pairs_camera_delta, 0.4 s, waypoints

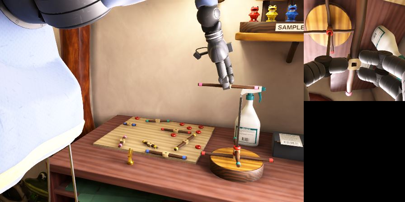R 277 -58 1024, 34 87 36, 24 -45 86, 15, tips 0 -21 159, 15 16 160, -15 17 160. Base. Camera 524, 0 -96 -27

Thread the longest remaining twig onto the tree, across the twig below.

position x=+35 y=+3 z=-52 rotation rx=-0.7 ry=+0.0 rz=-0.1 grip=-15 thumb thumb_x=+0 thumb_y=+3 thumb_z=-1 index index_x=+0 index_y=-3 index_z=-1 middle middle_x=+0 middle_y=-3 middle_z=-1 | base forward=+0 left=+0 turn_left=+0.0
